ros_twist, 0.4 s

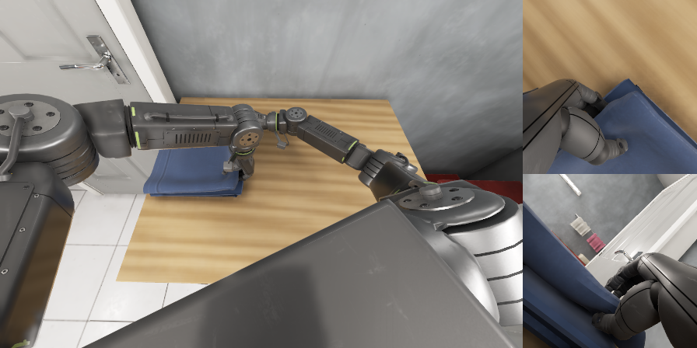R 577 -144 55, 40 62 -68, 29 62 73, 23, tips 13 23 104, 18 58 106, 3 59 106, -11 58 103, -24 60 93. L 420 -67 56, 36 61 -71, 30 64 71, 22, tips 13 -24 104, 18 -60 105, 4 -57 104, -11 -60 103, -24 -60 93. Base. Camera 116 -30 542, 47 -21 -86, -41 -91 0

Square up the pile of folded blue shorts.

right_twist: {linear: {x: 0.002, y: 0.004, z: 0.010}, angular: {x: 0.00, y: -0.01, z: 0.00}}
right_gripper: {position: 0.049}
right_thumb: {thumb_x: 0.000, thumb_y: -0.017, thumb_z: -0.001}
right_index: {index_x: 0.000, index_y: 0.007, index_z: -0.001}
right_middle: {middle_x: 0.001, middle_y: 0.006, middle_z: -0.001}
right_ring: {ring_x: 0.000, ring_y: 0.009, ring_z: -0.001}
right_little: {little_x: 0.002, little_y: 0.009, little_z: -0.001}
left_twist: {linear: {x: 0.001, y: 0.006, z: 0.009}, angular: {x: 0.02, y: -0.01, z: 0.00}}
left_gripper: {position: 0.049}
left_thumb: {thumb_x: 0.000, thumb_y: 0.009, thumb_z: 0.000}
left_index: {index_x: -0.001, index_y: -0.009, index_z: -0.001}
left_middle: {middle_x: 0.000, middle_y: -0.018, middle_z: -0.001}
left_ring: {ring_x: 0.000, ring_y: -0.007, ring_z: 0.000}
left_little: {little_x: 0.002, little_y: -0.013, little_z: -0.002}
cmd_vel: {linear: {x: 0.000, y: 0.000}, angular: {z: 0.000}}
